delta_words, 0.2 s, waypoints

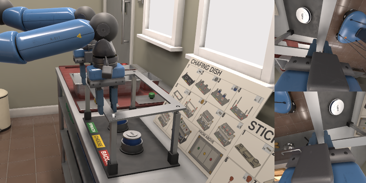R -71 308 750, 4 100 3, 94 -5 34, 27. L -163 307 1004, 4 100 2, -94 5 -34, 27. Base. Camera 490, 1 32 95, 100 -4 0

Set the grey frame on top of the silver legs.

R up 1 tipleft 1 close 11 L left 1 tipnear 1 tipleft 1 close 12 B500500500
